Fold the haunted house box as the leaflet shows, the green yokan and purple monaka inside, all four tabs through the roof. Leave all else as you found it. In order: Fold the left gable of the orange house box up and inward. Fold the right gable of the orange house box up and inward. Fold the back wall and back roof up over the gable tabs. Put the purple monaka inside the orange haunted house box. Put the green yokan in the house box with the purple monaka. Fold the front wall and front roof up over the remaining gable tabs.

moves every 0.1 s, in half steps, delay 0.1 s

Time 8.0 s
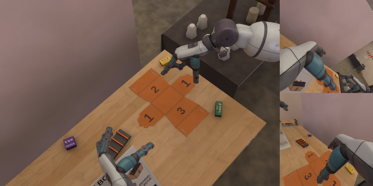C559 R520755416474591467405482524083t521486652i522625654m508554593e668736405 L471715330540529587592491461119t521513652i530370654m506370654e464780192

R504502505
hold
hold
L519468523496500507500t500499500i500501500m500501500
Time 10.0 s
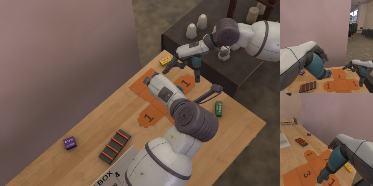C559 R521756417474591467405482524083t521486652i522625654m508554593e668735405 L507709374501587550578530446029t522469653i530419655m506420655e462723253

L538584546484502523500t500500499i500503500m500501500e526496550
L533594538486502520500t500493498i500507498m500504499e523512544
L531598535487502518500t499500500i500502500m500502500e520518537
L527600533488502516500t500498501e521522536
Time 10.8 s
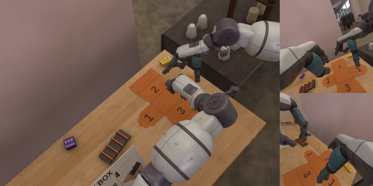C559 R521756416474591467405482524083t521486652i522625654m508554593e668735405 L518748388479592532568538437013t522459653i530426654m506425654e471728270

L526594530489504514500e529524538
L517560519494502510500
hold
hold
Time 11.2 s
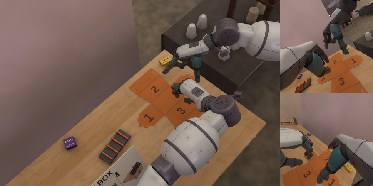C559 R521756417474591467405482524083t521486652i522625654m508554593e668735405 L522761393472592528564539434017t522461653i530424655m506423654e475732275

hold
L500500500
hold
hold
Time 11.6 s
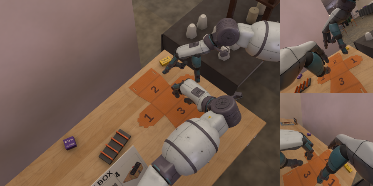C559 R521756417474591467405482524083t521486652i522625654m508554593e668735405 L522760393473592528564539434017t522461653i530424655m506423654e475732275

L501500503
hold
hold
hold
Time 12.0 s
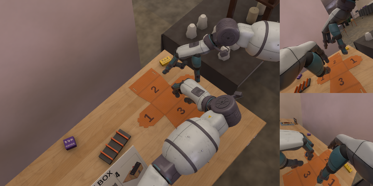C559 R521756416474591467405482524083t521486652i522625654m508554593e668735405 L522760393473592528564539434017t522461653i530424655m506423654e476732275

hold
Le497468498
Le498436499
Le499416497
L501500498e502420497
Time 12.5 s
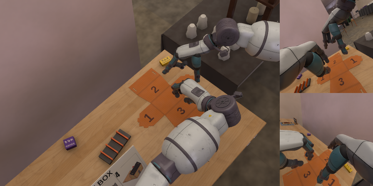C559 R521756416474591467405482524083t521486652i522625654m508554593e668735405 L522760393472592528564540434017t522461653i530424655m506423654e475721275

Le503420495
Le510422499
Le514418499
Re500498500 L500498500498500499500e517420499
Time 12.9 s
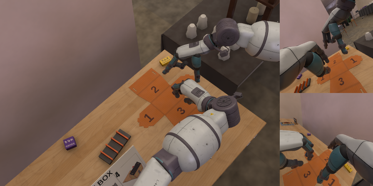C559 R521756416474591467405482524083t521486652i522625654m508554593e668735405 L522761393472592528564540434017t522461653i530424655m506423654e477705275

Le520420498
L498500499e525426501
Le529420499
Le529428499
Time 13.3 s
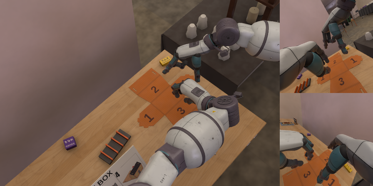C559 R521756416474591467405482524083t521486652i522625654m508554593e668735405 L522761393473592528564539434017t522461653i530424655m506423654e482689275

L500498500
Le509482501
hold
hold
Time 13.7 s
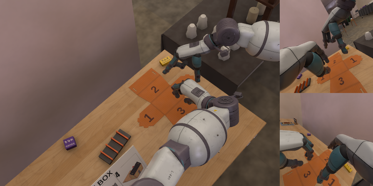C559 R521756416474591467405482524083t521486652i522625654m508554593e668735405 L522761393473592528564539434017t522461653i530424655m506423654e485683275

hold
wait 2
Re502486501
hold
Re503486499
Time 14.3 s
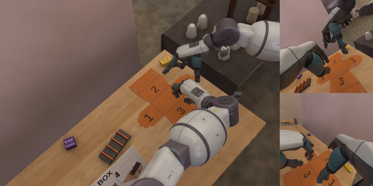C559 R521756417474591467405482524083t521486652i522625654m508554593e669733405 L522761393473592528564539434017t522461653i530424655m506423654e485684275

Re503488499
Re502482501
hold
Re503490499
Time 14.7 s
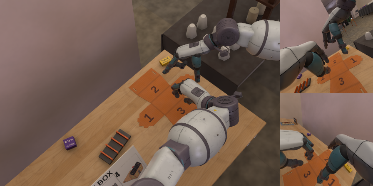C559 R521756416474591467405482524083t521486652i522625654m508554593e669731405 L522761393473592528564539434017t522461653i530424655m506423654e485684275

hold
Re502484501
hold
hold
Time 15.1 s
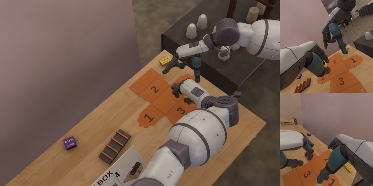C559 R521756416474591467405482524083t521486652i522625654m508554593e669729405 L522761393473592528564539434017t522461653i530424655m506423654e485683275

Re499490502
hold
Re502486501
hold
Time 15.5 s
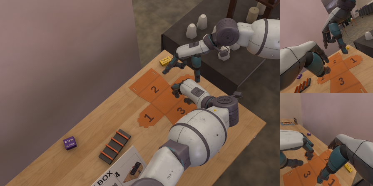C559 R521756416475591467405482524083t521486652i522625654m508554593e670727405 L522761393473592528564539434017t522461653i530424655m506423654e485683275

hold
hold
hold
R458504492507488492500t500502501i499498501 L500522500e488534504
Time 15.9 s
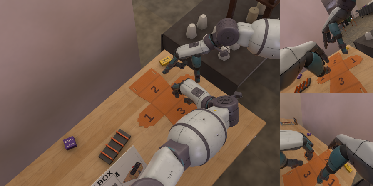C559 R521756416474591467405482524083t521486652i522625654m508554593e670726405 L522761393473592528564539434017t522461653i530424655m506423654e485683275

R417510483514476488500t500505501i499494500e392504536 L500544500e477568507
R388516477519470483500t500508501i500491500 L496560500e473590510
R390514478520470482500t500510501i500491500 L493558500e474588505
R401514474519470483500t500511501i500491500 L501552498e476588502
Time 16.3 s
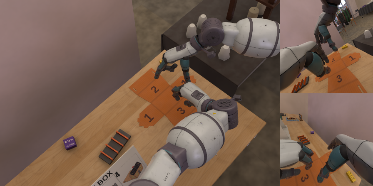C559 R505758414487596473401489507074t521492653i521617654m508554593e645728411 L521769393473592527565539434017t522461653i530424655m506423654e480699277

R412512471519470483500t500508499i500490500 L504546498e484586504
R422516467519470483500t500505499i500489497 L503544499e484584500
R429522462519470483500t500506499i501489491 L500544500e488586500
R440528457519470483500t500509500i500495495 L500540500e489582496
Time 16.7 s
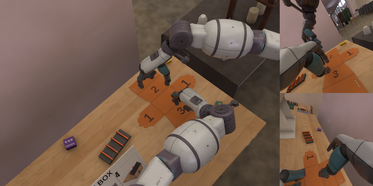C559 R489762408504599485401501485056t522503653i522603653m508554593e620726413 L522779393473592527564539434017t522461653i530424655m506423654e477716277

R450526451519468483500t500509498i501496492 L500532500e493574496
R460528446519468483500t501510492 L501528498e494562494
R467530443519470483500t501508494i500497498 L501524498e498550496
R471540443518472485500t500510502i501491498m500500497 L500520500e497544493
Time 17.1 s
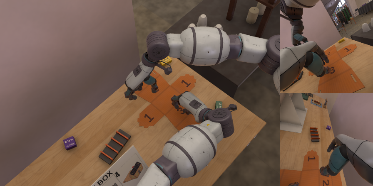C559 R478768397518598503409518463038t523517647i523597644m508554593e602725411 L521786392473592528564539434017t522461653i530424655m506423654e476729276

R475554448517474487500t499497503i500501500m500500499 L500520500e499542495
R483564466512482491500t500499495m500500501 L500512500
R492570486t500503495i500500499m500500501
R501562498t500514495i501489497m500500497
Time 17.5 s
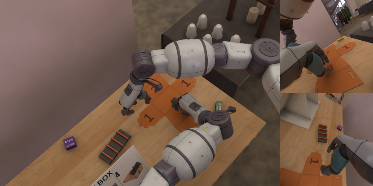C559 R475779390524596514416528453037t523518647i523596644m508554593e593728408 L521788392473592528564539434017t522461653i530424655m506423654e476734275

R503548502t500500496i500501500m500500501
R500526500t500495496i499506501m500500501
Rt500493497
Rt500497499
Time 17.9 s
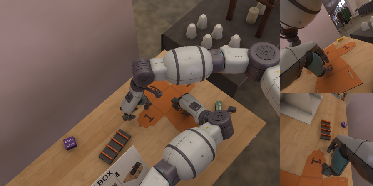C559 R475787390524596514416528453036t522519642i523597643m508554593e594731408 L521788392473592528564539434017t522461653i530424655m506423654e476734275

hold
hold
Le501486503
Le501458505
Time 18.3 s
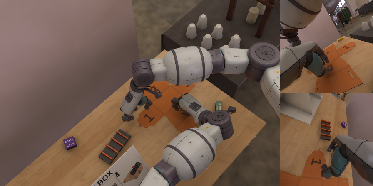C559 R475787390524596514416528453037t522519642i523597643m508554593e594731409 L521788392473592528564539434017t522461653i530424655m506423654e476734275

Le506436510
Le509430512
L500500500e510430511
Le513430510
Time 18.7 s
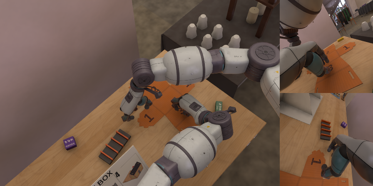C559 R475787390524596514416528453037t522519642i523597643m508554593e594731409 L521788393473592528564539434017t522461653i530424655m506423654e477720278

Le514444511
hold
L498500499
hold
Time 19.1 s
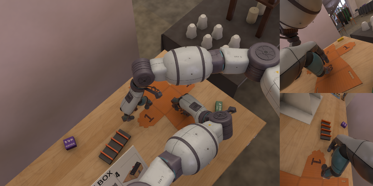C559 R475787390524596514416528453037t522519642i523597643m508554593e594731409 L522788393473592528564539434017t522461653i530424655m506423654e479713279

R500500500
hold
hold
L500504500
L500510500e495522497
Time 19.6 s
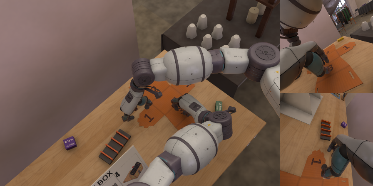C559 R475787390524596514416528453037t522519642i523597643m508554593e594731409 L521788393473592528564539434017t522461653i530424655m506423654e479713279

L500512500e493536496
L500512500e493540496
L500512500e495536497
L500500500e502492501
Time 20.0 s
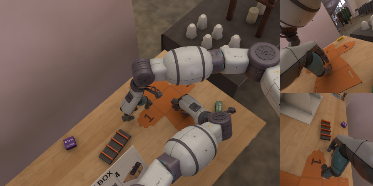C559 R475787390524596514416528453037t522519642i523597643m508554593e594731409 L522790392473592528565539434015t522459653i530424655m506423654e478720278

Le503482502
L498498503
hold
hold
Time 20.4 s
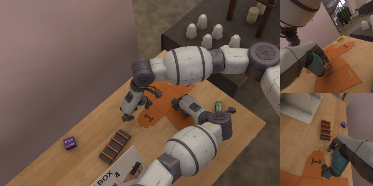C559 R475787390524596514416528453037t522519642i523597643m508554593e594731408 L521790393473592528564539434016t521460653i530424655m506423654e478718278

L500500500
hold
L500506500
L500512500
L500516500
L499518502
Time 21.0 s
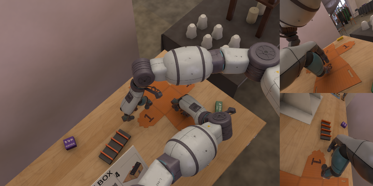C559 R475787390524596514416528453037t522519642i523597643m508554593e594731408 L522790392473592528564539434014t521458652i530424655m506423654e478719278

L496520502
L495520504t501505502
Lt501506502
Lt501507502
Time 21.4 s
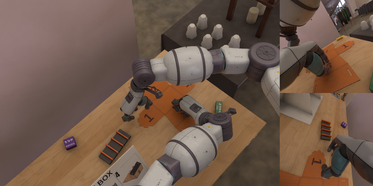C559 R475787390524596514416528453037t522519642i523597643m508554593e594731408 L522791392473592528564539434012t521457652i530424655m506423654e478720278

Lt501508502
Lt501509502
L495520504t502510503
R499506502 L495524504t502510503
R502510501 Lt502511503
R502514501 Lt502512503
R501514503 Lt502513503
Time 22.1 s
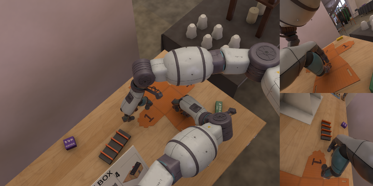C559 R476787390524596514416528453037t522519642i523597643m508554593e594731409 L522791392473592528564539434012t521456652i530424655m506423654e478720278

R501514503 Lt502514503
R501514503498500499500 Lt502515503
R501514503
R501512503 Lt503516503
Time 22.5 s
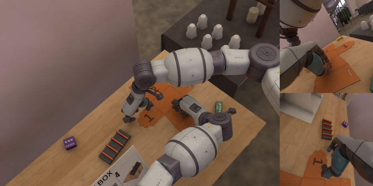C559 R476790389524596513416528453037t522519642i523597643m508554593e595732409 L522790392473592528564539434013t521457652i530424655m506423654e478720278

R499510502 Lt503516503
R498510503 Lt503517503
R498512503
R500512504 Lt503518504
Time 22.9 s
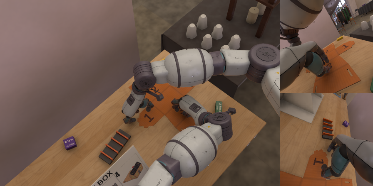C559 R476791389524596513416528453037t522519642i523597643m508554593e595733409 L522790392473592528565539434014t521458652i530424655m506423654e478720278

R500510504
R498508503 Lt503518504
R498510503 Lt503519503
R499510502
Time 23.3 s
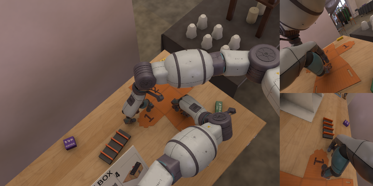C559 R476792389524596513416527453036t522519642i523597643m508554593e595734409 L522790392473592528565539434014t521458653i530424655m506423654e478719278

R498504503 Lt503520503
Ri500501501
Lt503520503
Ri500501501 Lt502521503
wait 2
R501504503 Lt502521503
R502506504i499502500 Lt502522504
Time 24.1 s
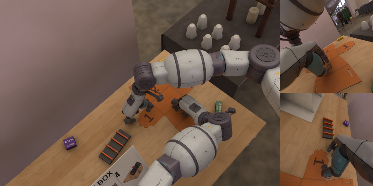C559 R476792389524596513416527453036t522519642i523597644m508554593e595734409 L521790392473592528565539434015t521459653i530424655m506423654e478720278

R505506503
R505506503
R508506502 L499526502
R508506502 Lt502523503
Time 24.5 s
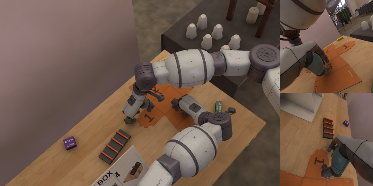C559 R477792389524596513416527453037t522519642i522599643m508554593e596734409 L521790392473592528565539434015t522459653i530424655m506423654e478719278

R507506504
R505506503i500499501
R505506503 Lt502523502
R507506504
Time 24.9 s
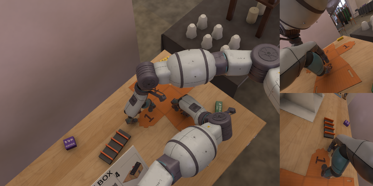C559 R479792389524596513416527453037t522519642i522599644m508554593e598734409 L521790392473592528565539434015t522459653i530424655m506423654e478719278

R498506503
Ri500498500
Ri500498499 Lt501522503
Ri500499499
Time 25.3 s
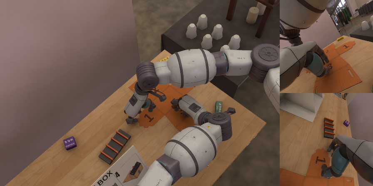C559 R478792389524596513416527453037t522519642i522598644m508554593e597734409 L521790392473592528565539434016t522460652i530424655m506423654e478720278

hold
Ri500498500
R501504503
R505502503
R507498504 Lt501521503
R507492504
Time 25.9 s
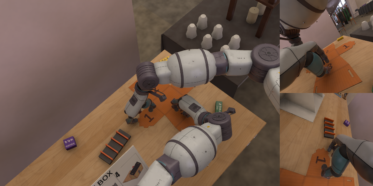C559 R479792389524596513416527453038t522519642i522600644m508554593e598734409 L521790392473592528565539434016t522460652i530424655m506423654e478719278

R505484503i500495500 Lt500521503
R505478503i501494499
R506474506i501493499
R509474508i501492499
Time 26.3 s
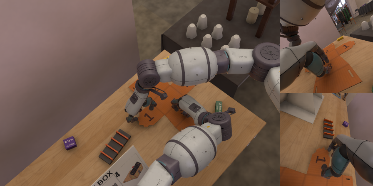C559 R480786390524596513416527453038t522519642i522601644m508554593e599732410 L521790392473592528565539434016t522460652i530424655m506423654e478720278

R513474510i501491499 Lt500520504
R513474513
R515476514i501489499
R517478515i502489498
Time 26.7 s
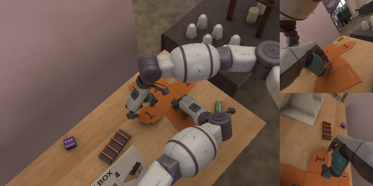C559 R481780391523596513416527454039t522519642i522602644m508554593e600730410 L521790392473592528565539434015t522459653i530424655m506423654e478719278

R520480517i502488498e514484504
R521484520i502487498e519484504
R523488521i502487498 Lt499521502
R524492522i502487498
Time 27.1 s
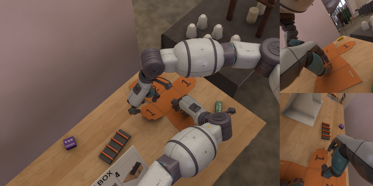C559 R484775393522597513415526454038t522519642i522600643m508554593e603727411 L521790392473592528565539434015t523459653i530424655m506423654e478720278

R522498518500498496500i502486499 Lt498521502
hold
hold
R510518506 Lt497520503
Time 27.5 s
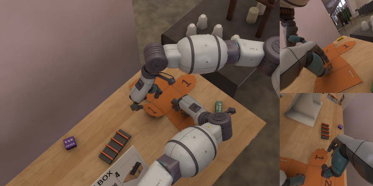C559 R486772395522597513415525453037t522519642i523597643m508554593e605726411 L522790392473592528565539434016t523460653i530424655m506423654e478720278

hold
R507518509 Lt497519503
R496520511
R485522510i501489500 Lt497519503
R480528502i501491500
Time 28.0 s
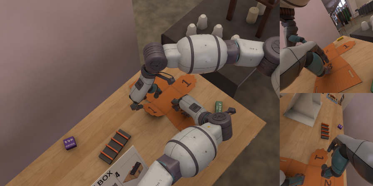C559 R484773396523597513415526454034t522519642i523592643m508554593e603727411 L522790392473592528565539434016t522460653i530424655m506423654e478720278

R478534494i501495501 Lt497519503
R477538488i500498500
R481542489i500500501
R486544489i500503500
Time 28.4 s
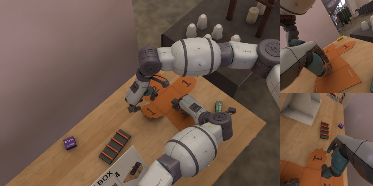C559 R481778394524596513416527453033t522519642i524589643m508554593e598729410 L522790392473592528565539434015t521459653i530424655m506423654e478720278

R490546494i499507500e492510498
R492546493i499507500
R494544494
R494542494
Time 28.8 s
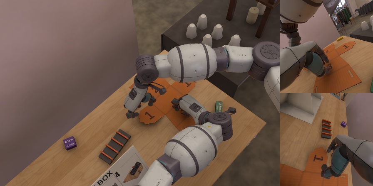C559 R479786392524596513416528453036t522519642i523596644m508554593e597732409 L522790392473592528565539434016t521460653i530424655m506423654e478720278

R495532497 Lt497519502
R496518500
hold
hold
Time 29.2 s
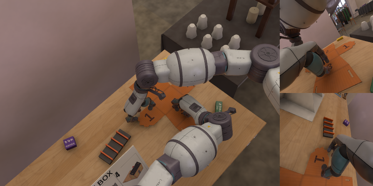C559 R478791391524596513416528453037t522519642i523597644m508554593e597734409 L522790393473592528565539434016t521460653i530424655m506423654e478720278

hold
hold
Lt498519503
hold
R497508505 Lt498518503
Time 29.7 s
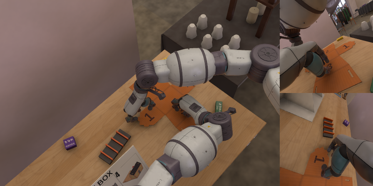C559 R478791391524596513416528453037t522519642i523597644m508554593e597734409 L522790392473592528565539434016t522460652i530424655m506423654e478720278

hold
hold
hold
R498502499
R500502496
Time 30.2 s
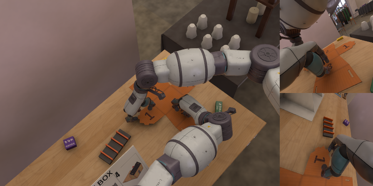C559 R478792391524596513416528453037t522519642i523597644m508554593e596734409 L522790392473592528565539434016t522460652i530424655m506423654e478720278

R507502497
R512500500
R511490504
R508478507
